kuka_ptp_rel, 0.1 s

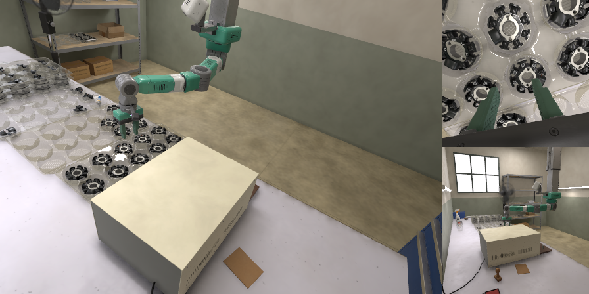R joints -27 90 87 51 -88 -92 -105, 667 24 113, 1 1 -100, 99 -16 1, 48. Torso joints 13. Base. Camera 1258 754 760, -73 -35 -59, -53 83 17

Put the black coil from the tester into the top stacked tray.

PTP_REL {A1 -4.70, A2 -0.38, A3 -0.41, A4 6.11, A5 0.27, A6 -0.19, A7 5.43}
